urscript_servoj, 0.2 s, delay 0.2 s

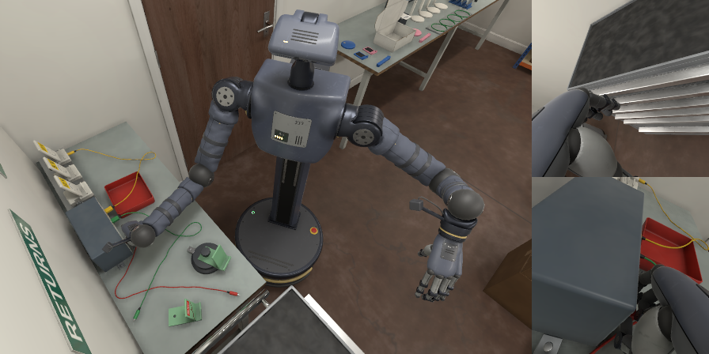R joints 27 12 6 72 -34 -106 114, 513 -475 34, 16 -19 -97, -63 -77 4, 0, tips 13 41 102, 17 65 107, 7 45 63, -10 43 55, -22 42 51. L joints 1 64 31 119 68 -93 14, 430 458 323, 0 0 -100, -100 0 0, 96, tips 15 12 123, 21 -106 124, 4 -106 125, -13 -107 122, -28 -104 102. Torso joints 759. Base. Camera 839 125 1107, -59 -16 -79, -31 95 4
servoj([0.4691, 0.2083, 0.1055, 1.2480, -0.6005, -1.8428, 1.9979]) # right
rq_move(255) # right
set_thumb([0.013, 0.041, 0.102]) # right
set_index([0.017, 0.065, 0.107]) # right
set_middle([0.007, 0.045, 0.063]) # right
set_ring([-0.010, 0.043, 0.055]) # right
set_little([-0.022, 0.042, 0.051]) # right
servoj([0.0237, 1.1204, 0.5359, 2.0698, 1.1896, -1.6284, 0.2383]) # left
rq_move(0) # left
set_thumb([0.015, 0.012, 0.123]) # left
set_index([0.021, -0.106, 0.124]) # left
set_middle([0.004, -0.106, 0.125]) # left
set_ring([-0.013, -0.107, 0.122]) # left
set_little([-0.028, -0.104, 0.102]) # left
set_torso([0.759])
set_base([0.000, 0.000, 0.0000])

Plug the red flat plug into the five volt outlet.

servoj([0.4654, 0.2147, 0.1054, 1.2623, -0.5911, -1.8320, 1.9736]) # right
set_thumb([0.021, 0.061, 0.088]) # right
set_index([0.025, 0.033, 0.086]) # right
set_ring([-0.010, 0.043, 0.056]) # right
servoj([0.0286, 1.1252, 0.5244, 2.0674, 1.1892, -1.6238, 0.2426]) # left
set_base([0.000, 0.000, -0.0003])
